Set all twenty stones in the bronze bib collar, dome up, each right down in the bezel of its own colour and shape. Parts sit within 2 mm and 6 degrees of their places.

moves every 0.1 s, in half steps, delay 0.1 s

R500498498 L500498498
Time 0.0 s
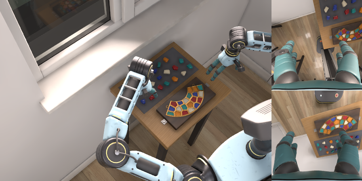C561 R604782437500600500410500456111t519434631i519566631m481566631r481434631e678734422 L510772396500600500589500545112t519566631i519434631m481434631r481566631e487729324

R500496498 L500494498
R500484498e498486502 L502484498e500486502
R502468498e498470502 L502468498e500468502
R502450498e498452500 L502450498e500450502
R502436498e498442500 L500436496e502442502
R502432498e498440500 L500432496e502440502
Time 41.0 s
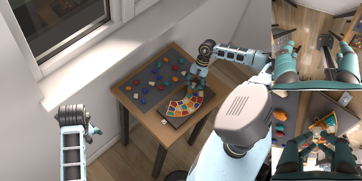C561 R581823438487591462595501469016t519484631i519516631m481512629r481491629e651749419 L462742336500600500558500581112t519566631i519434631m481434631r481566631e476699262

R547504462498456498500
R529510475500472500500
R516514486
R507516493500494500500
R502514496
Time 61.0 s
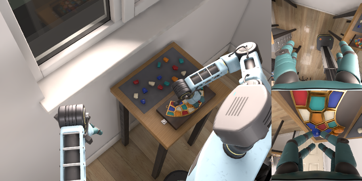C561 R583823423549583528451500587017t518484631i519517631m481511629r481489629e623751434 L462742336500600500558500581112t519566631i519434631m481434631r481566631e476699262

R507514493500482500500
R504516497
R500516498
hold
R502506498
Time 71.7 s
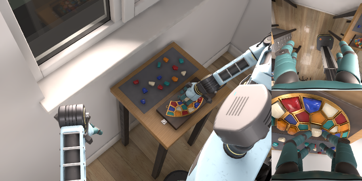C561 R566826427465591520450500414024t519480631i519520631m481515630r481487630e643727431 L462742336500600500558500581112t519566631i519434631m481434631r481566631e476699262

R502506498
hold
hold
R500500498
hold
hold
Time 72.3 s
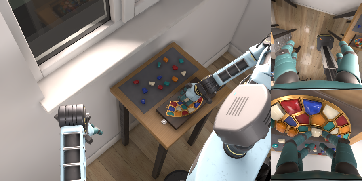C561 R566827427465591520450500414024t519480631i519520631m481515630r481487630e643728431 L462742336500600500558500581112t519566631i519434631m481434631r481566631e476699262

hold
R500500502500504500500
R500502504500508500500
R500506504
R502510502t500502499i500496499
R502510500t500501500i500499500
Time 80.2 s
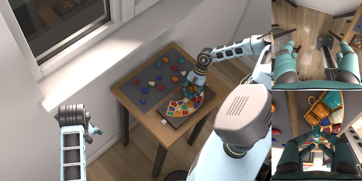C561 R573825431479591465586500449017t519484632i519517631m481512629r481489629e642727431 L462742336500600500558500581112t519566631i519434631m481434631r481566631e476699262

R502506498
hold
hold
R500500498
hold
hold
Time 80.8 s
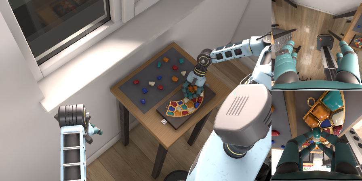C561 R573827431479591465586500449017t519484632i519517631m481512629r481489630e642729431 L462742336500600500558500581112t519566631i519434631m481434631r481566631e476699262

hold
R500502498
R500508498500498500500t500503499i500495498
R500510498t500501500i500498500
R500508498t500499500i500501500m500501500r500499500
R500504498t500497500i500503500m500504500r500496500
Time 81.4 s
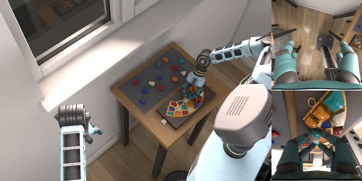C561 R573828431480591465586500450017t519483632i519517631m481512629r481489629e642730431 L462742336500600500558500581112t519566631i519434631m481434631r481566631e476699262

R500502498t500497500i500504500
R500494498
R498484498
R492476499i500504501
R486476502i500499500m500502501r500497501
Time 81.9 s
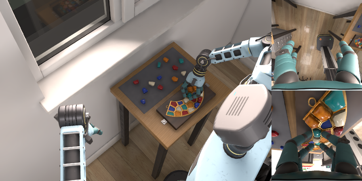C561 R573827431480591465586500450024t519480632i519520631m481515630r481485630e642729431 L462742336500600500558500581112t519566631i519434631m481434631r481566631e476699262

R477482503t500500499i500499500m500503501
R473490505r500496501
R477500503i500499500
R486508502m500502501
hold
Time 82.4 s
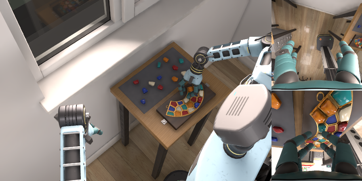C561 R569825432480591465586500450023t519480631i519520631m481518630r481482630e641732431 L462742336500600500558500581112t519566631i519434631m481434631r481566631e476699262

hold
R500502498
hold
hold
R500500498
R500496500
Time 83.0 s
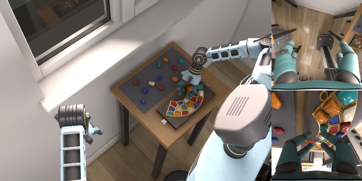C561 R568825432480591465586500450022t519480631i519519631m481519631r481481631e641734431 L462742336500600500558500581112t519566631i519434631m481434631r481566631e476699262

R496490500500504502500
R487486504500510502500t500494501i500507500m500507500r500493501
R462484511498528504500t500493501i500507500r500492501
R433486522496550503500t500494500
R397490536493576505500r500496500
R369494548493598509500e466566502
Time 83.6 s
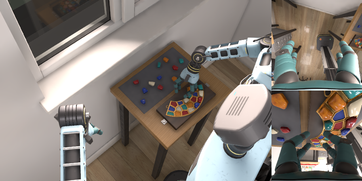C561 R561823434473591467577500436035t519474631i519526631m481525631r481475631e639737432 L462742336500600500558500581112t519566631i519434631m481434631r481566631e476699262

R348496556495614511500m500501500
R340496559496622514500
R336496558498626516500
R338494556500626516500
R344492553502620516500
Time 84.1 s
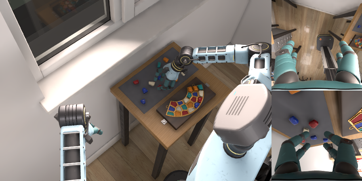C561 R532823446452587494511500401036t519474631i519526631m481526631r481473631e627753431 L462742336500600500558500581112t519566631i519434631m481434631r481566631e476699262

R359492549504610517500
R388496538506590513500
R420504528507566509500
R454516516505542507500
R477524507
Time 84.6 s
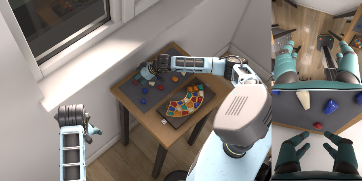C561 R508823456452583527450500413036t519473631i519527631m481527631r481473631e608767426 L461742336500600500558500581112t519566631i519434631m481434631r481566631e476699262

R494530501
R500528500
R502520498
R502512500
hold
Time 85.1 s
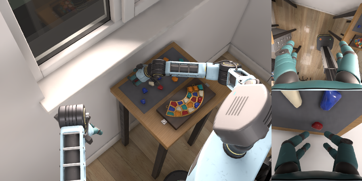C561 R506828457453582531445500417036t519473631i519527631m481527631r481473631e606770424 L462742336500600500558500581112t519566631i519434631m481434631r481566631e476699262

hold
hold
hold
R500510498
R500522498500500498500
R502526498
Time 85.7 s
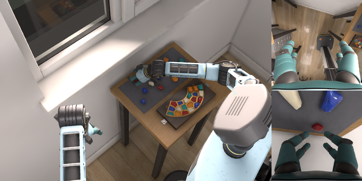C561 R506829457453582531445500417036t519473631i519527631m481527631r481473631e606770424 L462742336500600500558500581112t519566631i519434631m481434631r481566631e476699262

R502522498t500501500i500498500m500498500r500502500
Ri500499500m500499500r500501500
R502506498t500505500i500494500m500495500r500505500
Rm500495500r500505500
Rt500505500i500494500m500495500r500505500
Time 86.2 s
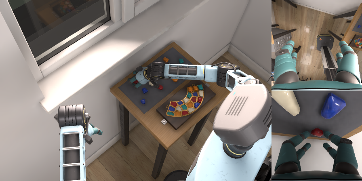C561 R506833457453583531445500417032t519476631i519524631m481524631r481476631e605771423 L462742336500600500558500581112t519566631i519434631m481434631r481566631e476699262

Rt500501499i500497499m500497499r500503499
Rt500502499i500495498m500496499r500503499
R502498500t500504499i500493498m500496499r500504499
R502492500500500500500
R502476498
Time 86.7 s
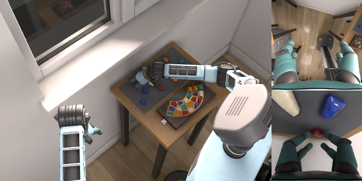C561 R506833457453583531445500417028t519478631i519522631m481518630r481482630e605771423 L461742336500600500558500581112t519566631i519434631m481434631r481566631e476699262

R502458496500498500500
R509448491500488500500
R518444484500476500500
R531456474500456500500
R543470463500438500500
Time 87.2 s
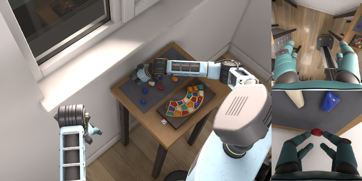C561 R508824455451583527454501411028t519478631i519522631m481517630r481483630e610767426 L461742336500600500558500581112t519566631i519434631m481434631r481566631e476699262

R550484454500424500500
R557492451498418500500
R559496449498414502500
R559498449498414502500
R561498447500414502500
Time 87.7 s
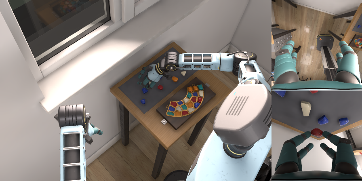C561 R518822445444583497505500400028t519478631i519522631m481517630r481483630e622758430 L462742336500600500558500581112t519566631i519434631m481434631r481566631e476699262

R561498447500414500500
R561498447500412500500
R561500447498412500500
R563500447498412500500
R563500447498412500500
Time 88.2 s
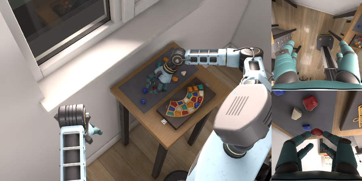C561 R529822435453583470554501416028t519478631i519522631m481517630r481483630e625755431 L462742336500600500558500581112t519566631i519434631m481434631r481566631e476699262

R563498447498412500500
R565498448498412500500
R565498450498412500500
R565500450498412500500
R564500452498412500500
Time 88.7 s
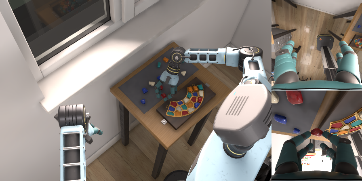C561 R543822424480583448594500466028t519478631i519522631m481517630r481483630e624754432 L462742336500600500558500581112t519566631i519434631m481434631r481566631e476699262

R564500452498412500500
R566500452500412500500
R566500452500412498500
R564498454500414498500
R564498454500414498500
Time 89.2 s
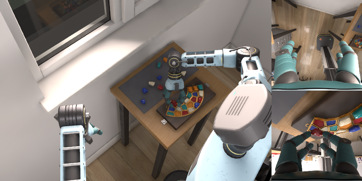C561 R556822415513583446597500523028t519478631i519522631m481517630r481483630e622755432 L462742336500600500558500581112t519566631i519434631m481434631r481566631e476699262

R562498455498414498500
R560500457498418500500
R551502466498432498500
R540504473500448500500
R524510483500466500500
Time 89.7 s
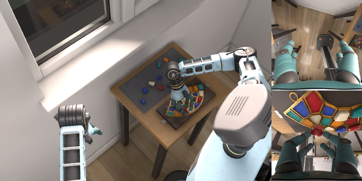C561 R567823407538583459573500568028t519478631i519522631m481517630r481483630e620756432 L462742336500600500558500581112t519566631i519434631m481434631r481566631e476699262

R513516490
R507518495
R504516499
R502510498
R502506498
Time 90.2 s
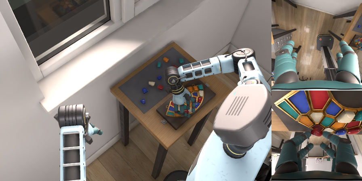C561 R569825406541583462568500574028t519478631i519522631m481517630r481483630e619757431 L462742336500600500558500581112t519566631i519434631m481434631r481566631e476699262

hold
hold
hold
R500504500500498500500
R502508500500496500500t500503500i500496500
R502510500t500501500i500499500
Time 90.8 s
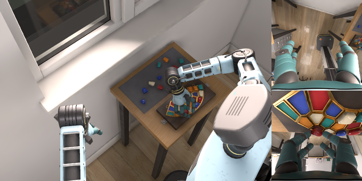C561 R569826406542583462567500574028t519478631i519522631m481517630r481483630e619758431 L462742336500600500558500581112t519566631i519434631m481434631r481566631e476699262

R502508500t500499500i500501500m500501500r500499500
Rt500497499i500503499m500503500r500497500
Rt500497500
R502494500t500498500i500502500
R502484502t500500501
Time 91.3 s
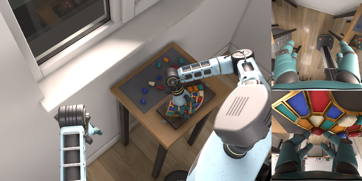C561 R569828406542582462566500575033t519476631i519525631m481519630r481481630e619758431 L462742336500600500558500581112t519566631i519434631m481434631r481566631e476699262

R509478509t500501500m500502500r500498500
R516478514i500499500m500504500r500496500
R524484521t500500499m500504501r500496501
R525492523t500499500
R522500521t500499500
